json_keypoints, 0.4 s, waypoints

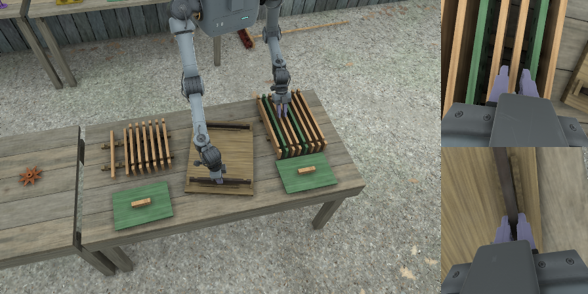R 620 -314 71, 8 15 -98, 89 -46 0, 13. L 413 155 106, 49 -11 -86, -21 -98 0, 22. Base. Camera 1282 -618 1390, -52 24 -82, 42 91 0
{"right": {"points": [610.4, -332.6, 189.2, 605.3, -306.5, 71.0, 634.9, -321.7, 71.1]}, "left": {"points": [354.2, 167.6, 209.4, 408.6, 134.3, 105.6, 417.6, 175.3, 105.6]}, "base": [0.0, 0.0, 0.000]}

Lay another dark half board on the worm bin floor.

{"right": {"points": [610.8, -334.1, 189.7, 611.2, -310.7, 71.5, 629.2, -320.2, 71.5]}, "left": {"points": [354.9, 166.0, 209.6, 408.8, 133.1, 105.4, 417.8, 174.1, 105.5]}, "base": [0.0, -0.2, -0.003]}
